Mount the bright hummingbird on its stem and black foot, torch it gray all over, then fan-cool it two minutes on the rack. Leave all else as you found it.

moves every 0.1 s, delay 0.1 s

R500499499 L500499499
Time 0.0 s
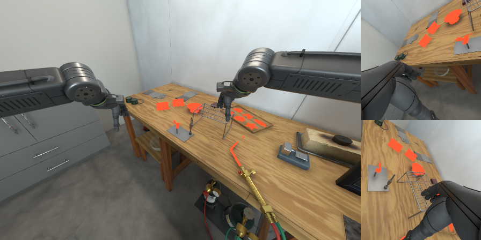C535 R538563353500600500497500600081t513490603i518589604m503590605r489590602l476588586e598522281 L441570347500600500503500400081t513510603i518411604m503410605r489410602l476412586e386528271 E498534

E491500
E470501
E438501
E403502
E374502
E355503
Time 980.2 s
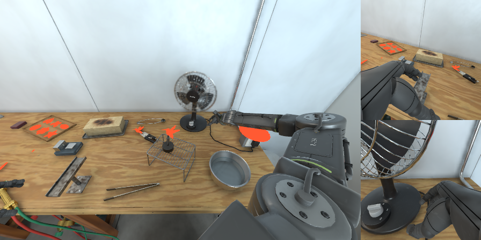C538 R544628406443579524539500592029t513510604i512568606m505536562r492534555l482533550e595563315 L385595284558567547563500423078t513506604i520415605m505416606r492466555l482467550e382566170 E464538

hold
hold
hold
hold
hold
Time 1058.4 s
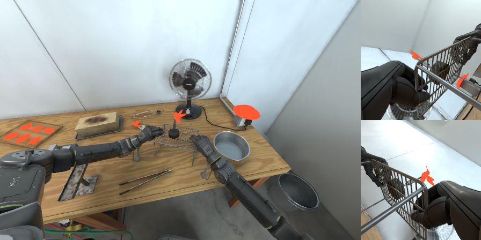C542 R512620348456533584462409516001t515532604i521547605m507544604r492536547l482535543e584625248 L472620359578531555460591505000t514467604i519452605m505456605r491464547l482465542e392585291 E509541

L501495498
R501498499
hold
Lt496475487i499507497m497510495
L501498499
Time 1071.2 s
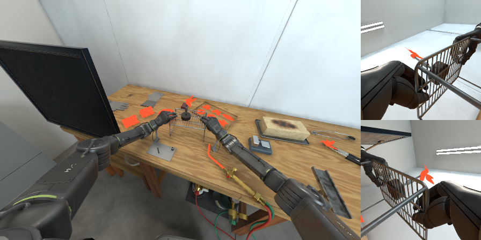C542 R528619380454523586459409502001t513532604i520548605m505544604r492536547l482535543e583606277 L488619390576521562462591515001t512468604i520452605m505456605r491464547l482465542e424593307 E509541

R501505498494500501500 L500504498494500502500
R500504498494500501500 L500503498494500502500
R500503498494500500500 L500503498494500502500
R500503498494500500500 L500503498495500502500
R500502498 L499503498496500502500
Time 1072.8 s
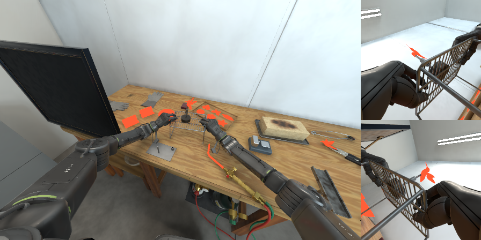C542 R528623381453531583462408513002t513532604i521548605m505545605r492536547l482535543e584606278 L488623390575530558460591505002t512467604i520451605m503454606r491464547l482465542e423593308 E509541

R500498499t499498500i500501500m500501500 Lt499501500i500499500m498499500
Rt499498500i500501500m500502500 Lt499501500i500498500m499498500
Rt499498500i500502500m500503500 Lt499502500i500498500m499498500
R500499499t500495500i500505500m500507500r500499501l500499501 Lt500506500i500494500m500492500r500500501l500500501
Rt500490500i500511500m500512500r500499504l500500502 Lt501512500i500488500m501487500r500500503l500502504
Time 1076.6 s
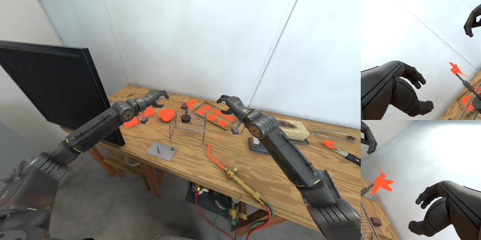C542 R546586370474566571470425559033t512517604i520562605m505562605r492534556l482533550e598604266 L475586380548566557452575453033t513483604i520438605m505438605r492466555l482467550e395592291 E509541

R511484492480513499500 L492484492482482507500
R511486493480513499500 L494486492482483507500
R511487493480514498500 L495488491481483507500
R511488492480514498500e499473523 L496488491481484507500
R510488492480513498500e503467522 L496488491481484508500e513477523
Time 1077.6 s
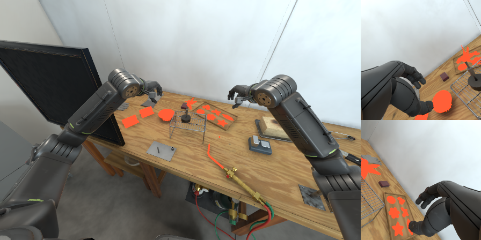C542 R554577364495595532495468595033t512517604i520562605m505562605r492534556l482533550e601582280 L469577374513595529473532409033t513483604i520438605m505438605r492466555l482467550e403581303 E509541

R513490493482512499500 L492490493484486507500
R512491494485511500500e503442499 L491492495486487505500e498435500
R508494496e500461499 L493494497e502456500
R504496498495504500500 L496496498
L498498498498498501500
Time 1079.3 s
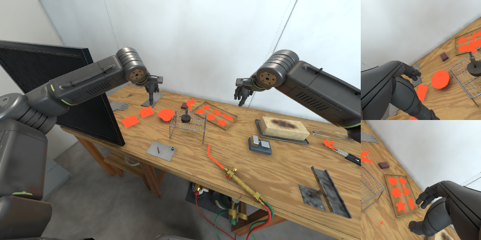C542 R559573361500600508511492599033t512517604i520562605m505562605r492534556l482533550e605553280 L467573371500600509490509401081t512509604i518412605m504412606r489423604l476428592e401551305 E509541

Lr500494499l501493496
Rt500497501i499503501m500501501
Rt500490501i499512501m500508501r500497508l500500502
Rt500481500i498518500m499517501r498507531l501500519
Rt501477498i498522498m498522500r497535545l498517538
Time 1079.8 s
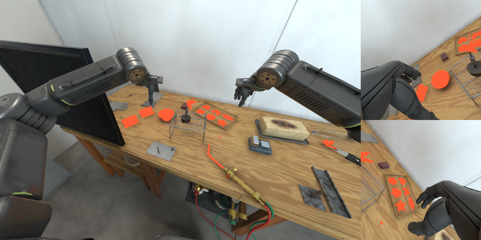C542 R559573361500600508511492599040t512513605i520567606m505564606r492533558l482533550e605553280 L467573371500600509490509401081t513510603i518413605m504411605r489410602l477413586e401551305 E509541

Rt501482498m498519499r497551536l493546535
Ri499508498r498544514l493549517
Rm500505499r501525500l497536497
Rr501512498l501514495
Rl500507496
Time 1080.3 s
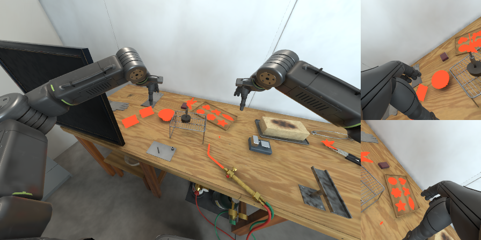C542 R559573361500600508511492599081t513489603i518588605m503589605r489584603l476580590e605553280 L467573371500600509490509401081t513510603i518413605m504411605r489410602l477413586e401551305 E509541

R500498499 L500498499
R500495499e499496501 L500495499e501496501
R500489499e499490501 L500489499e501490501
R500483498e499483501 L500483498e501483501
R500476498e499477501 L500476498e501477501
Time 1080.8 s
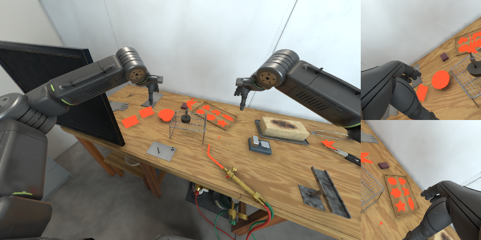C542 R559573361500600508511492599081t513489603i518588605m503590605r490590602l477585587e605553280 L467573371500600509490509401081t513510603i518413605m504411605r489410602l477413586e401551305 E509541

R500470498e499472501 L500470498e501472501
R500465499e498468502 L500465499e502468501
R500463499e498467502 L500463499e502467501
R500463499e498467502 L500463499e502467501
R500466499e498468502 L500466499e502469501
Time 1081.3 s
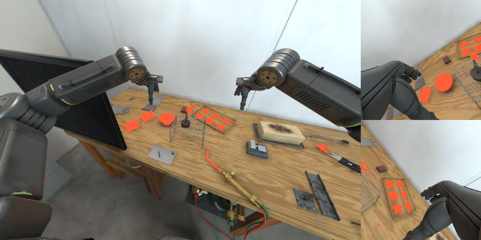C542 R559572361500600508511492599081t513489603i518588605m503590605r490590602l477585587e605553280 L467572371500600509490509401081t513510603i518413605m504411605r489410602l477413586e401550305 E509541

R500469498e498471502 L500469499e501471501
R500470498e499471501 L500470499e501471501
R500469498e499470501 L500470499e501470501
R500469499e499469501 L500469498e501470501
R500468499e498469502 L500468498e501470501
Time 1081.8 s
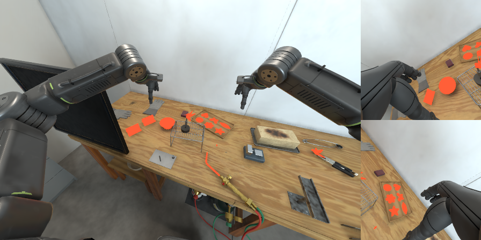C542 R559571361500600508511492599081t513489603i518588605m503590605r490590602l477585587e605552280 L467572371500600509490509401081t513510603i518413605m504411605r489410602l477413586e402550305 E509541

R500468499e498469502 L500468498e501470501
R499468499e498469502 L500468499e501469501
R500469498e499469501 L500468499e501469501
R500468498e499469501 L500467499e501468501
R500468498e499469501 L500468498e501469501
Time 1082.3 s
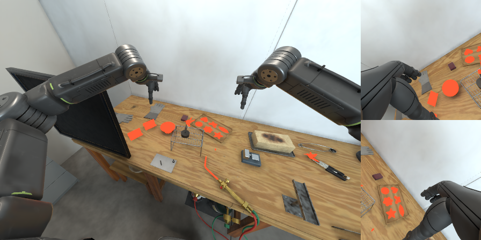C542 R559571361500600508511492599081t513489603i518588605m503590605r490590602l477585587e605552280 L467572371500600509490509401081t513510603i518413605m504411605r489410602l477413586e402550305 E509541

R500468499e499469502 L500468498e501469501
R500468499e498468502 L500468498e501469501
R500467499e498468502 L500467499e501468501
R500467499e499468501 L500467499e501468501
R500469498e499469501 L500469499e500468500
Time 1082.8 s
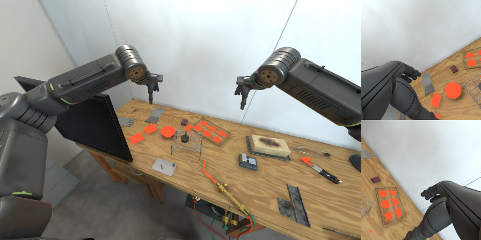C542 R559572361500600508511492599081t513489603i518588605m503590605r490590602l477585587e605553280 L467572371500600509490509401081t513510603i518413605m504411605r489410602l477413586e402550305 E509541

R500474498e499471501 L500473498e500471500
R500479498e499477501 L500479498e500477500
R500486499e499484501 L500486498e500485501
R500492499
hold
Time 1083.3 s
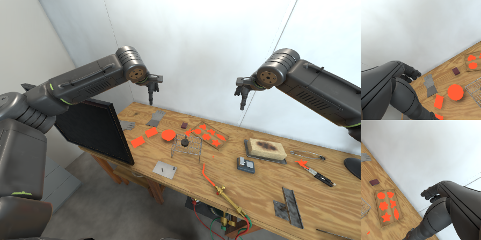C542 R559573361500600508511492599081t513489603i518588605m503590605r490590602l477585587e605553280 L467573371500600509490509401081t513510603i518413605m504411605r489410602l477413586e401550305 E509541

hold
hold
hold
hold
B497506497
L500499499 B492516491
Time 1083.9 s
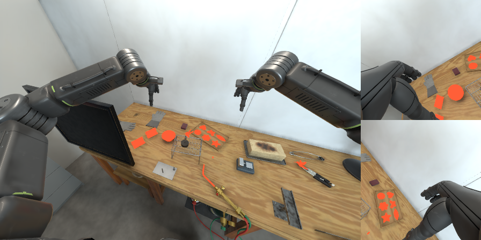C542 R559574361500600508511492599081t513489603i518588605m503590605r490590602l477585587e605554279 L467574371500600509490509401081t513510603i518413605m504411605r489410602l477413586e401551305 E509541

B486530484
B481541479
B476550475
B474556472
B473559470
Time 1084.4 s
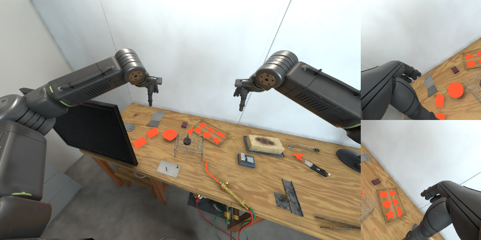C542 R558574360500600508511492599081t513489603i518588605m503590605r490590602l477585587e604553279 L466574370500600509490509401081t513510603i518413605m504411605r489410602l477413586e399551304 E508541

B474557470
B475552473
B479545477
B484535482
B490523488
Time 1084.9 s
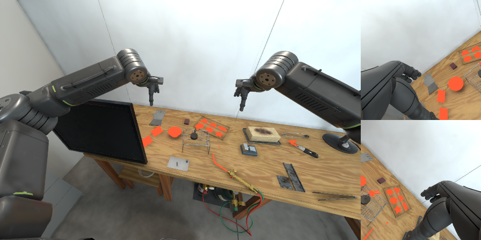C542 R559574361500600508511492599081t513489603i518588605m503590605r490590602l477585587e607554280 L467574371500600509490509401081t513510603i518413605m504411605r489410602l477413586e403551305 E509541

B495510495
B499504499
B500506500
B500514499
B499521499
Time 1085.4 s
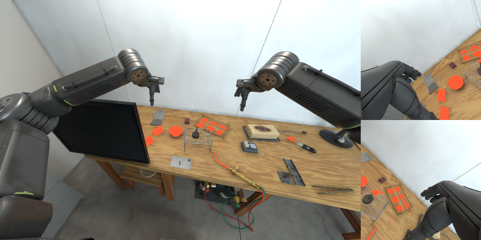C542 R559574361500600508511492599081t513489603i518588605m503590605r490590602l477585587e605554280 L467574371500600509489509401081t513510603i518413605m504411605r489410602l477413586e401551305 E509541

B499527499
B499532499
B499537499
B499542498
B499547498
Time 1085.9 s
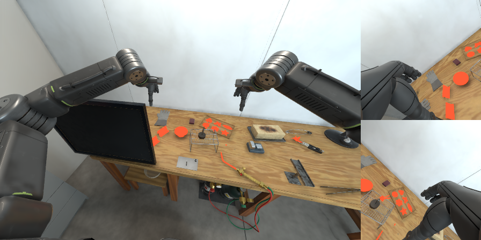C542 R559573361500600509511491599081t513489603i518588605m503590605r490590602l477585587e606554280 L467574371500600509490509401081t513510603i518413605m504411605r489410602l477413586e402551305 E509541

B499551497
B499555498
B499558498
B498562498
B498564497
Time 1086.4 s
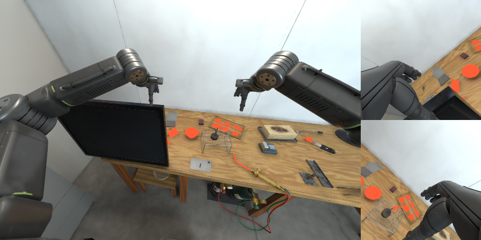C542 R558574361500600508511492599081t513489603i518588605m503590605r490590602l477585587e602554280 L467574371500600509490509401081t513510603i518413605m504411605r489410602l477413586e398551305 E509541

B498566497
B499568497
B499569497
B499569497
B498569497
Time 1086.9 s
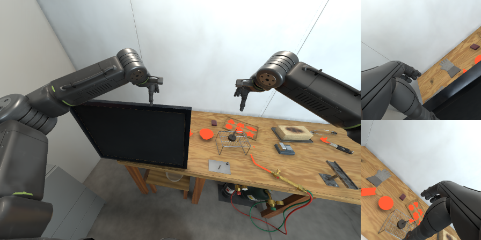C542 R559574361500600508511492599081t513489603i518588605m503590605r490590602l477585587e605554280 L467574371500600509490509401081t513510603i518413605m504411605r489410602l477413586e401551305 E509541

B498569497
B498568497
B498566497
B498564497
B499561497
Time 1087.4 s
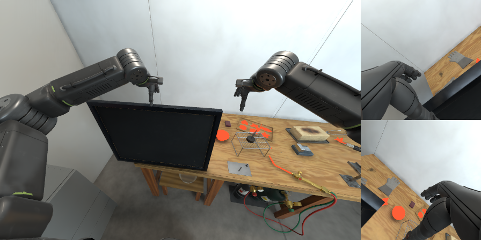C542 R559574361500600508511492599081t513489603i518588605m503590605r490590602l477585587e606554280 L467574371500600509490509401081t513510603i518413605m504411605r489410602l477413586e402551305 E509541

B499558498
B499555498
B499551498
B499546498
B499541498
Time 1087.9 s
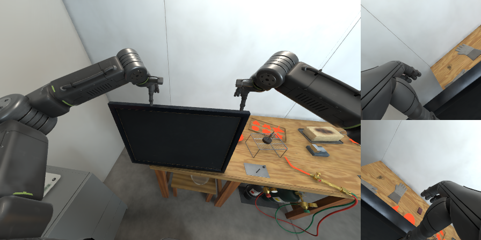C542 R559574361500600508511492599081t513489603i518588605m503590605r490590602l477585587e606554279 L467574371500600509490509401081t513510603i518413605m504411605r489410602l477413586e402551305 E509541

B499537498
B499532499
B499526499
B499519499
B500513499
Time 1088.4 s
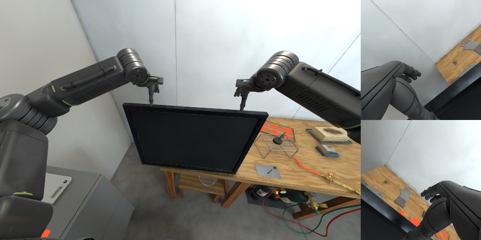C542 R559574361500600508511492599081t513489603i518588605m503590605r490590602l477585587e606554279 L467574371500600509490509401081t513510603i518413605m504411605r489410602l477413586e402551305 E509541

B500508500
hold
hold
hold
hold
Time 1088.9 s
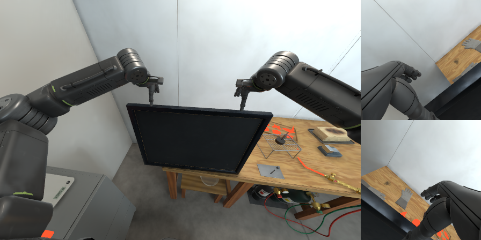C542 R559574361500600508511492599081t513489603i518588605m503590605r490590602l477585587e606554279 L467574371500600509490509401081t513510603i518413605m504411605r489410602l477413586e402551305 E509541

hold
hold
hold
hold
hold
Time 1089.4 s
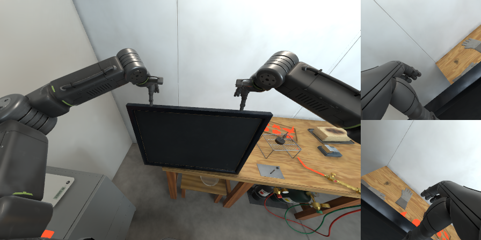C542 R559574361500600508511492599081t513489603i518588605m503590605r490590602l477585587e606554280 L467574371500600509490509401081t513510603i518413605m504411605r489410602l477413586e401551305 E509541

Le499490498
Le498478495
Le499467493
Le500462491
Le502460490
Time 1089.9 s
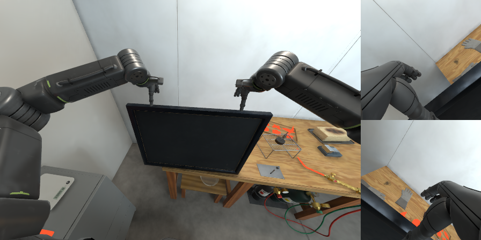C542 R559574361500600508511492599081t513489603i518588605m503590605r490590602l477585587e606554280 L467574371500600509489509401081t513510603i518413605m504411605r489410602l477413586e401543303 E509541

Le505459489
Le508458489
Le511458488
Le511464490
hold
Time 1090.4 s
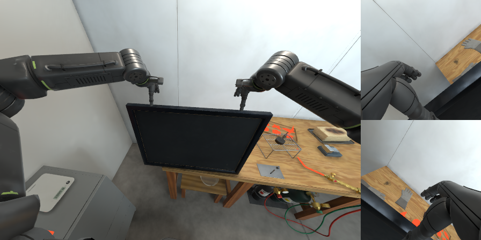C542 R559574361500600508511492599081t513489603i518588605m503590605r490590602l477585587e606554280 L467574371500600509489509401081t513510603i518413605m504411605r489410602l477413586e402531299 E509541

L498499499
hold
hold
hold
hold
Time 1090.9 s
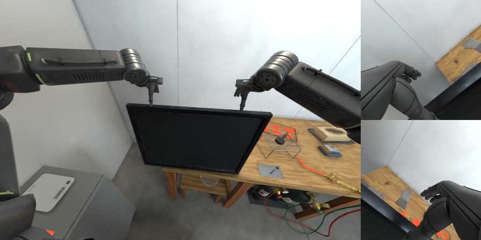C542 R559574361500600508511492599081t513489603i518588605m503590605r490590602l477585587e606554280 L467574371500600509489509401081t513510603i518413605m504411605r489410602l477413586e404525297 E509541

L500499498
Re499497501
Re501485497
Re501471494
Re500463492
Re498459491
Re496457490
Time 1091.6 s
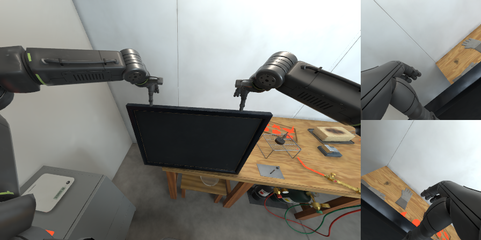C542 R558574361500600508510492599081t513489603i518588605m503590605r490590602l477585587e606547278 L467574371500600509489509401081t513510603i518413605m504411605r489410602l477413586e404525297 E509541

Re492456491
Re489456491
Re487458491
hold
hold
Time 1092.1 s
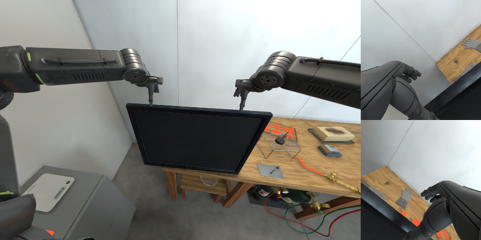C542 R558574361500600508510492599081t513489603i518588605m503590605r490590602l477585587e604531274 L467574371500600509489509401081t513510603i518413605m504411605r489410602l477413586e404525298 E509541

hold
hold
hold
hold
hold
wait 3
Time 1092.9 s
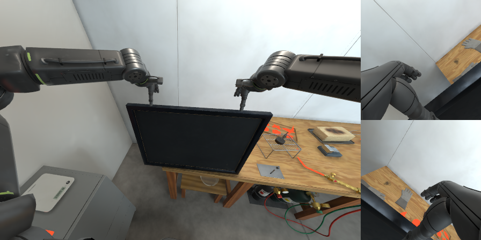C542 R559574361500600508511492599081t513489603i518588605m503590605r490590602l477585587e602527273 L467574371500600509489509401081t513510603i518413605m504411605r489410602l477413586e404525298 E509541

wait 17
R500506497499500500500t500503501i500497501m500497500r500498500l500497502 L500506496498500500500t500492502i500503501m500503500r500503500l500502501
R500514495497500500500t500508501i500492501m500492500r500492500l500495503 L499514494497500500500t500490502i500508501m500508500r500509500l500507504
R500524493496500500500t500511501i500489500m500488500r500489500 L499523493496500500500i500511500m500512500r500512500l500509504
R500529494496500500500t500506500m500490500r500490500l500496502e500509506 L499529493496500500500t500495500m500510500r500505500l500504502
R499532495t499505500m500495500r500496500l500498501e499508506 L499531495i500502500m500505500r500505500l500503501
R500532497t499504500m500497500r500497500 L499531496t500497500i500501500m500502500e503508507
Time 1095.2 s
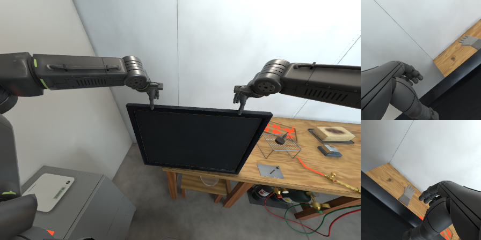C542 R559581359500600505511495599065t513499604i517575606m503577605r490578602l477578591e603529274 L467581369500600505489505401064t513500605i518424605m504423605r489421602l477421590e403527298 E509541

R500531497t500509500i500498500m500498500 L500531497i500503500e503509507
R500530498t500502500i500500501m500499500 L500529498t500488501i499508500m500504500e502513508
R500526498 L500526498t500499500i499500500m500501500e500517508
R500521498i500501500 L500520499t500490500i500503500m500503500e499518507
L500513498t500504499i500496500m499499500l500501501
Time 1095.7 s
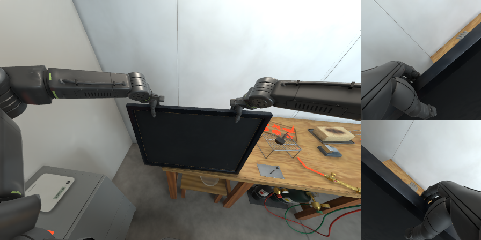C542 R559592359500600504511496599059t512504604i517576606m504576605r490576602l477578591e603532276 L467592369500600504489504401054t513493605i517428606m504426605r489424602l477423591e403531301 E509541

R499506498
Lm500498500l500500501
hold
hold
R500500499 Lt500501500
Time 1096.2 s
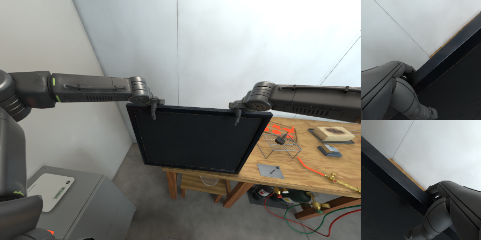C542 R559595359500600504511496599060t512503604i517576605m504576605r490576602l477578591e603533276 L467595369500600504489504401059t513497605i517425606m504424605r489424602l477424591e403534301 E509541

hold
hold
hold
R500500499
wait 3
Rt500505500i500496500m500495500r500496500l500495501 Lt500495500i500503500m500505500r500505500l500505500
Ll500505500
Rt500505500i500496500m500495500r500495500l500494500 Lt500495500i500503500m500505500r500505500l500503500
Rt500504500i500495500m500495500r500495500l500495500 Lt500496500i500503500m500505500r500505500l499499499
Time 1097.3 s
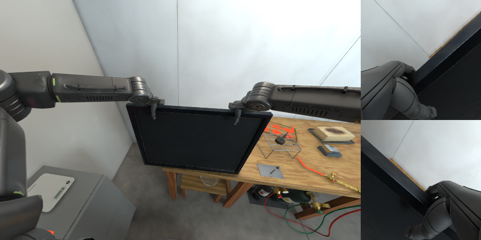C542 R559595359500600504511496599052t513507604i517572605m504571605r490572602l477573592e603533276 L467595369500600504489504401052t513493605i517428606m504429605r489428602l478431593e403534301 E509541

Rt500504500m500495500r500495500l500495500 Lt500496500i500503500m500505500r500505500l499498498
Rt500504500i500495500m500495500r500495500l500495500 Lt500496500i500504500m500505500r500505500l499496498
Rt500504500i500495500m500495500r500495500l500495500 Lt500496500i500504500m500505500r500505500l499494498
Rt500504500i500495500m500495500r500495500l500495500 Lt500496500i500504500m500506500r500505500
Rt500504500i500495500m500495500r500495500l500495500 Lt500496500i500505500m500505500r500505500
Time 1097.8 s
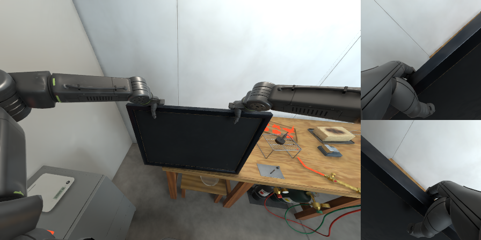C542 R559595359500600504511496599037t513514604i517564605m504563605r490564602l477563592e603533276 L467595369500600504489504401039t513487605i517433606m504437606r489437602l477426591e403534301 E509541

Rt500504500i500495500m500495500r500495500l500495500 Lt500496500i500505500m500506500r500505500
Rt500504500i500495500m500495500r500494500l500495500 Lt500496500i500506500m500506500r500505500
Rt500504500i500495500m500495500r500495500l500495500 Lt500496500i500506500m500506500r500505500
Rt500504500i500494500m500495500r500494500l500495500 Lt500496500i500507500m500506500r500505500
Rt500505500i500494500m500495500r500494500l500495500 Lt500496500i500507500m500506500r500505500
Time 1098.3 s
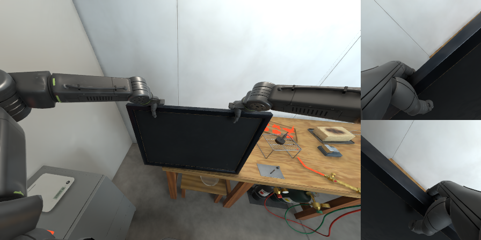C542 R559595359500600504511496599024t513520605i517556606m504555605r490556602l477555592e603533276 L467595369500600504489504401024t513481605i517443606m504447606r489444602l476425591e403534301 E509541

Rt500505500i500494500m500495500r500494500l500495500 Lt500496500i500507500m500506500r500505500
Rt500505500i500494500m500495500r500494500l500495500 Lt500496500i501507500m500506500r500505500
Rt500505500i500494500m500495500r500494500l500494500 Lt500495500i501507499m500500499r500505500
Rt500501500i500494500m500495500r500494500l500494500 Li500507499r500505500
Ri500494500m500495500r500494500l501500500 Lt500495500i500505500r500505500
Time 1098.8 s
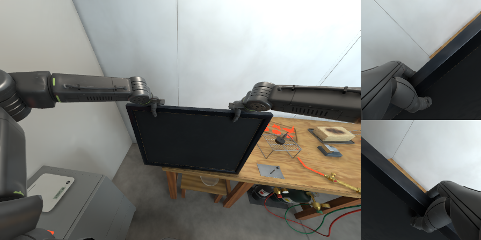C542 R559595359500600504511496599011t513524605i517548606m504548605r490547603l476549592e603533276 L467595369500600504489504401011t513475605i518452606m504451606r489451602l476425591e403534301 E509541

Ri500494500m500495500r500498499 Lt500497500i500501500r500501500
Rt501517495i500492496m500497498r500497498l501497499 Lt501486495i499507497m500504499r500503499l501502501
Rt503532487i499485492m500495496r500495498l500497499 Lt503472487i498515492m500508497r501505498l501503501
Rt505541479i498480488m500492494r501495498 Lt505464479i498521488m500510495r501507497
Rt505536481m501490494r501493497l501497499 Lt504468482i500522488r501508496l500501500
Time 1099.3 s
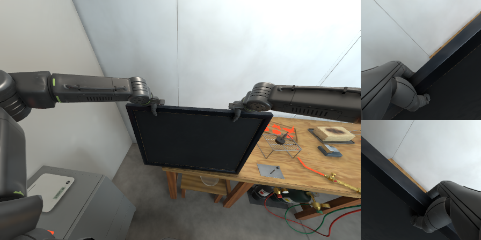C542 R559595359500600504510496599005t513528603i518545605m503545605r489545603l477549592e603533276 L467595369500600504489504401004t513469603i514453605m504452604r489452603l477427592e402534301 E509541

Rt504533483i498479489r502491496l501496499 Lt504471484m501509496
Rm501489494 Ll500501500
Ri498479488
hold
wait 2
Ri498479489l502495499
